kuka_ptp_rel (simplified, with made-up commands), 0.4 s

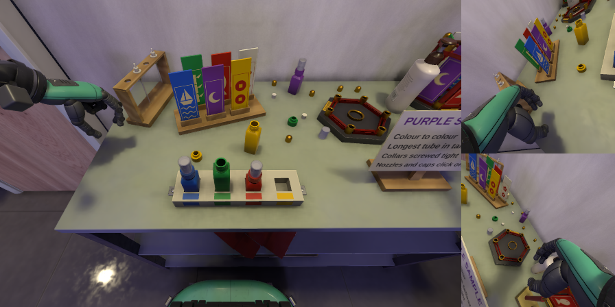R joints 80 65 -22 64 82 -98 -37, 538 -526 1051, -1 0 -100, 87 49 0, 38, tips 15 20 124, 23 73 125, 6 73 125, -10 40 66, -21 39 60. L joints 28 64 -3 116 78 -76 -10, 496 297 905, 1 0 -100, -80 60 -1, 38, tips 15 -20 125, 23 -74 125, 6 -73 125, -10 -40 66, -21 -39 60. Torso joints 181. Base. Head 0 40. Camera 171 0 1218, 61 0 -79, 0 -100 0

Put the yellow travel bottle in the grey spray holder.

R: GRIP(38.2)
L: PTP_REL {A1 14.94, A2 -8.29, A3 -14.00, A4 5.88, A5 -6.68, A6 -6.52, A7 11.12}
L: GRIP(37.7)
